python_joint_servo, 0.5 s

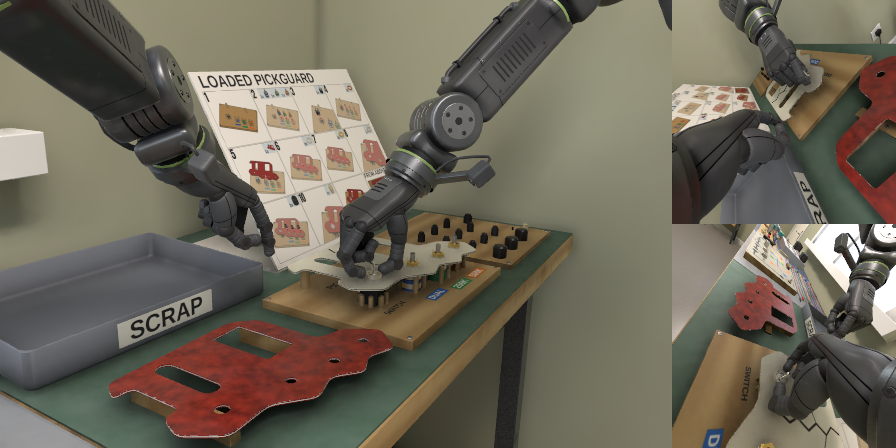R joints 84 16 -131 91 97 -8 -19, 435 41 30, 1 6 -100, 10 99 6, 9, tips 14 24 90, 15 55 92, 5 36 62, -9 34 55, -18 33 50. L joints 72 55 -103 97 98 -30 -48, 496 191 66, 13 4 -99, -27 96 0, 0, tips 28 -66 80, 24 -92 102, 5 -33 54, -8 -32 50, -19 -32 46. Torso joints 849. Base. Camera -68 461 273, 78 -57 -26, -59 -81 1
right.servo_j([1.474, 0.283, -2.283, 1.593, 1.694, -0.133, -0.324])
right.gripper.move(0.009)
right.move_thumb(0.014, 0.024, 0.090)
right.move_index(0.015, 0.055, 0.092)
right.move_middle(0.005, 0.036, 0.062)
right.move_ring(-0.009, 0.034, 0.055)
right.move_little(-0.018, 0.033, 0.050)
left.servo_j([1.250, 0.965, -1.793, 1.685, 1.706, -0.516, -0.831])
left.gripper.move(0.000)
left.move_thumb(0.028, -0.066, 0.080)
left.move_index(0.024, -0.092, 0.102)
left.move_middle(0.005, -0.033, 0.054)
left.move_ring(-0.008, -0.032, 0.050)
left.move_little(-0.019, -0.032, 0.046)
torso.move(0.849)
base.move(0.000, 0.000, 0.000)

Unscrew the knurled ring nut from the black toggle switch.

right.servo_j([1.180, 0.283, -1.794, 1.279, 2.051, -0.863, -1.378])
right.gripper.move(0.001)
right.move_thumb(0.015, 0.028, 0.088)
right.move_index(0.015, 0.048, 0.089)
right.move_middle(0.006, 0.036, 0.059)
right.move_ring(-0.009, 0.034, 0.052)
right.move_little(-0.018, 0.033, 0.047)
left.servo_j([1.247, 0.964, -1.792, 1.682, 1.710, -0.515, -0.837])
left.move_thumb(0.027, -0.066, 0.080)
left.move_ring(-0.008, -0.032, 0.049)
left.move_little(-0.018, -0.032, 0.046)
torso.move(0.850)
